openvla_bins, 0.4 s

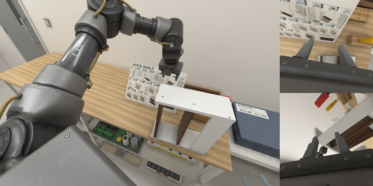R 391 298 402, 2 -69 73, -48 63 61, 45. L 174 -94 679, 20 42 89, 88 32 -34, 66. Base. Head 38 42. Camera 698, 0 -74 -67

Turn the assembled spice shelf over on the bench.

73 100 179 145 86 182 104 128 128 128 128 128 128 153 128 128 128 128 128
